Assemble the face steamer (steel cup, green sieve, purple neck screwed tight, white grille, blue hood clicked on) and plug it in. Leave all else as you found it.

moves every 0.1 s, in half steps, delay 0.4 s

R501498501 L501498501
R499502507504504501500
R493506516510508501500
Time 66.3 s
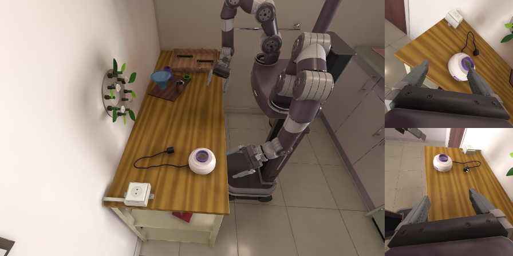C548 R530668473469560426406470514094e548564517 L537689360419559497472466590094e586587367

R492506517511508500500
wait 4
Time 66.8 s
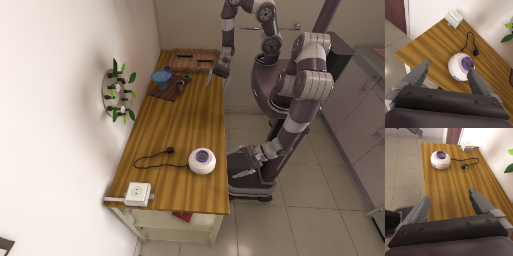C548 R529669475466564431407468516094e549563516 L537689360419559497472466590094e586587367

R493504516511508500475
R477514542530524501500
R462524566547538501500
R452532588559548497500
R460526582554544492500
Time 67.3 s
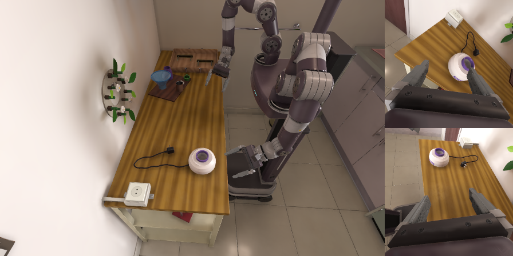C548 R527670477463568436407467519069e550562516 L537689360419559497472466590094e586587367

R477516557534532489500
R486510537521522490500
R487508533516520490500
R489508531516518490500
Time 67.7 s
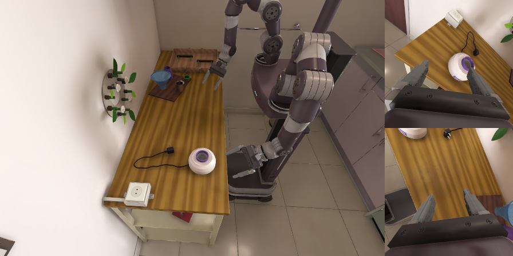C548 R519675491452584473413461531069e555558508 L537689360419559497472466590094e586587367

R490508527513516490500
R493510518510514487500
R486512537511524483500
R475518565511542472500
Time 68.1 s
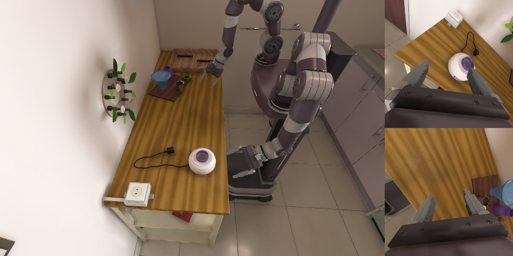C548 R516677498456589490416463539069e556558505 L537689360419559497472466590094e586587367

R467524581503556463500e531564525 Le501500501
R463532579483560466500e520570548
R459536581462570470500
R450544583432582480500e507594603
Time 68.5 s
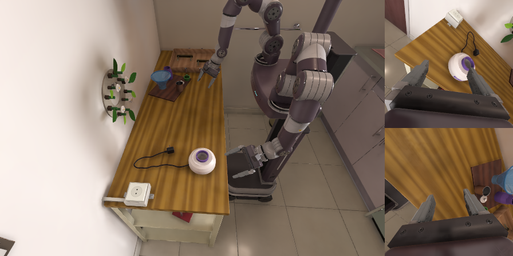C548 R513680506468595505419470551069e551559505 L537689360419558497472466590094e586587367

R425556586412590503500
R400556606408590535500e530618643
R414546615419580552500
R428546612449570565500
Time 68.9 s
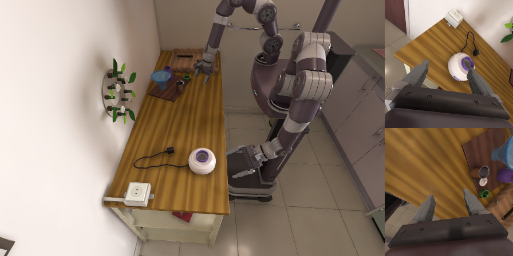C548 R510682517480597512431477569069e546562509 L537689360419558497472466590094e586587367

R435518596486552565500
R455516554501534547500
R463518531503522531500
R473516513503512514500
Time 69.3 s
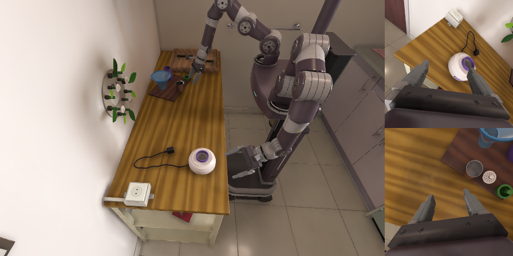C548 R491692536450585485478504597069e540577536 L536689360419559497472466590094e586587368

R484512504
R496506501
R501500501500500503500e550518476
Re496500504 Le499500499
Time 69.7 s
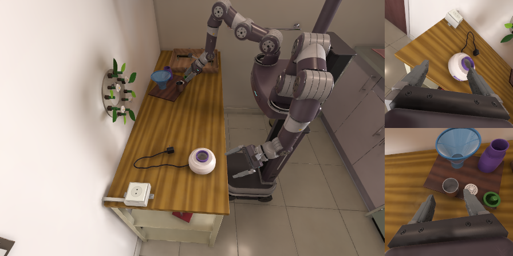C548 R483696544430571496494500600069e536587540 L537689360419559497472466590094e586587367

Re554516472
R500494500500500500500e555514470
Re500502500 Le500504500
R503500500e558518470
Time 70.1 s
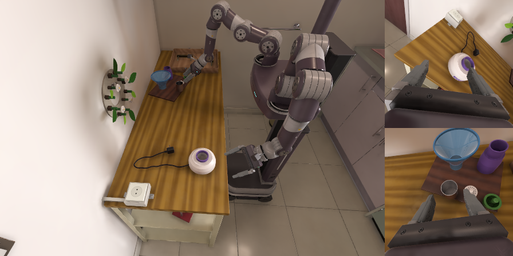C548 R482697544429571497495500600069e536589540 L537689360419559497472466590094e586587368

Re557516472 Le499498493
Re557522472
Re551514475
Re550518473
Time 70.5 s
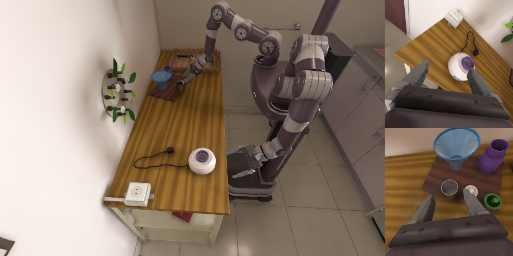C548 R481696544429571497495499600069e536588540 L537689360419559497472466590094e586587368

hold
hold
R494504500
R487510499
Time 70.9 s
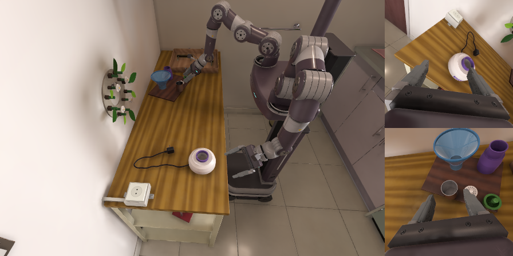C548 R482697544430571497495500600069e537588540 L537689360419559497472466590094e586587367

R476518499e483522500
R466524500e479530499
R463528500
R467530499
R473524499
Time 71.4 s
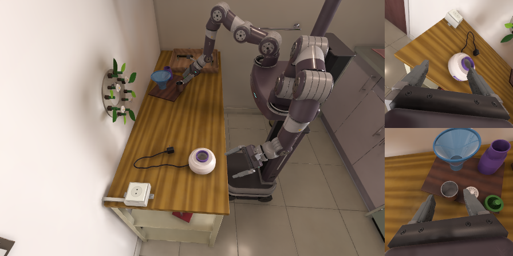C548 R478699544429571496495500600069e535591539 L537689360419559497472466590094e586587367

R479518499499500501500
R487514499
R492508500
R497504500
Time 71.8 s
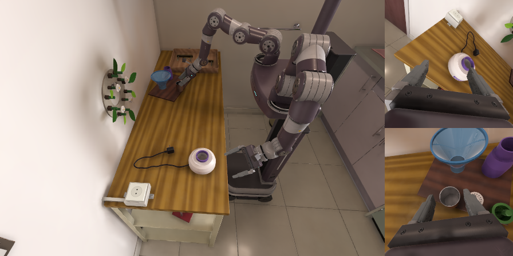C548 R471706544430571496495500600069e531598538 L537689360419559497472466590094e586587366

hold
R501498501
R501498501500500500478
hold
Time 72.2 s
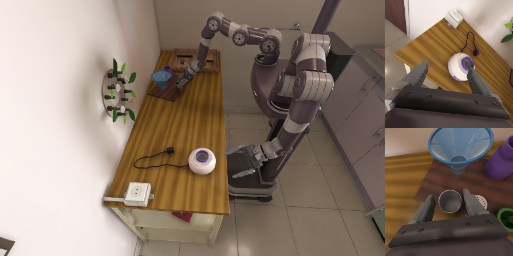C548 R469708543429571496495500600069e531601538 L537689360419559497472466590094e586587366

hold
R503498500500500500492
hold
hold
hold
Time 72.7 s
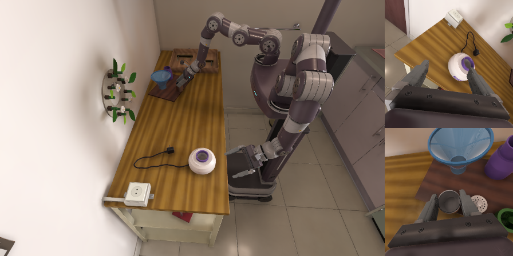C548 R469708544429571496495500600052e531601538 L537689360419559497472466590094e586587366

hold
R501496501
R503496500
R503496500
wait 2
R503490497
R506480492
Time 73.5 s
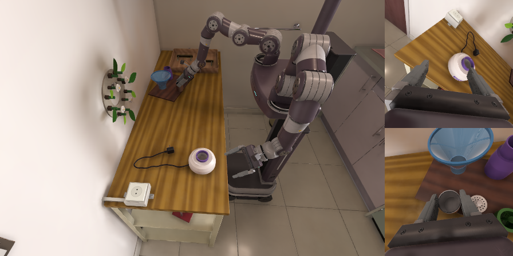C548 R469707544430571496495500600052e531601538 L537689360419559497472466590094e586587366

R510468479500498500500
R513460465500494500500
R518460442500488500500
R523466421500482500500
R525476401500476500500
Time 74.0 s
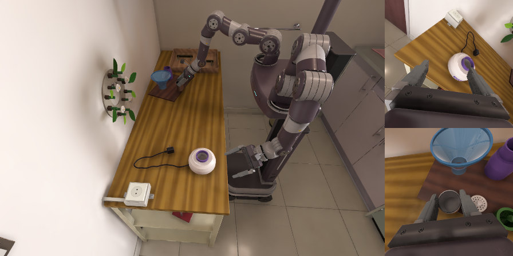C548 R470704542430571496494500600052e531597537 L537689360419559497472466590094e586587366

R528484390500472500500
R528488384499472501500
R530490383497472500500
R533490383499470499500
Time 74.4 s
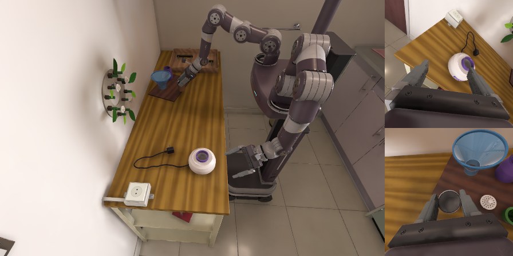C548 R474697526431571488483500599052e530589529 L537689360419559497472466590094e586587366

R531488384500468500500
R531488384500470500500
R531488381497470500500
R533488383497470500500
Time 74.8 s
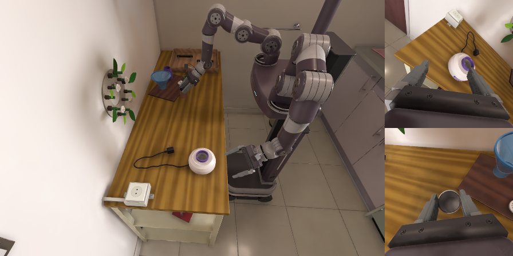C548 R481695500435571473462500592052e529586517 L537689360419559497472466590094e586587366

R533490383499470499500
R533488385500470500500
R533488385499470501500
R533488385497470500500
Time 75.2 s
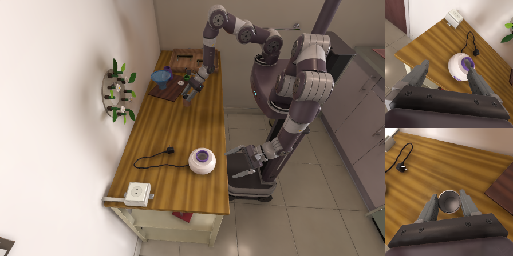C548 R487692476442571460444500583052e529583502 L537689360419559497472466590094e586587366

R533488385499470499500
R533488385500470500500
R534488387499470501500
R534486387499470501500
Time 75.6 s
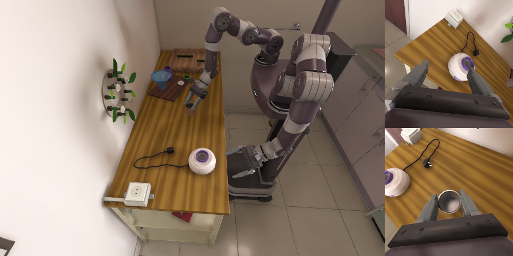C548 R493690452451571449428500569052e532581488 L537689360419559497472466590094e586587366

R533486388499470499500
R533488388499470499500
R534488390500472500500
R534488390499472501500
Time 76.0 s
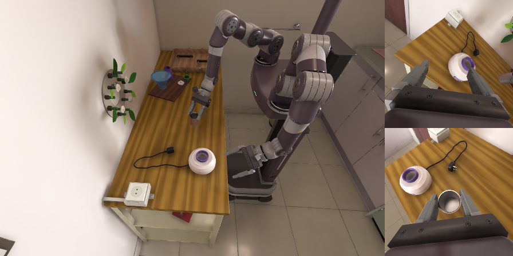C548 R499689431461571441416500555052e537581474 L537689360419559497472466590094e586587366

R533488394499472501500
R528494407497476500500
R521500428499480499500
R514504455500488500500
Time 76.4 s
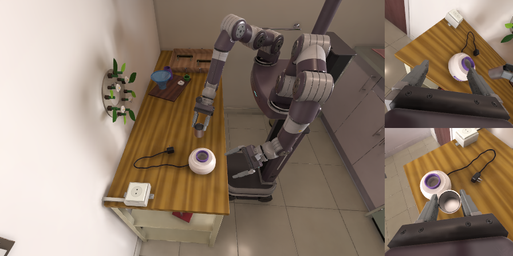C548 R507686406476571434406500535052e543582463 L537689360419559497472466590094e586587366

R508506477500494500500
R504502493
R503500500499498501500
R501498501
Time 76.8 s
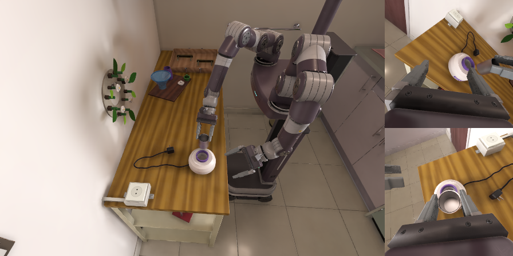C548 R511687392484571432403500523052e546586457 L537689360419559497472466590094e586587366

hold
hold
R500500494
R497500486
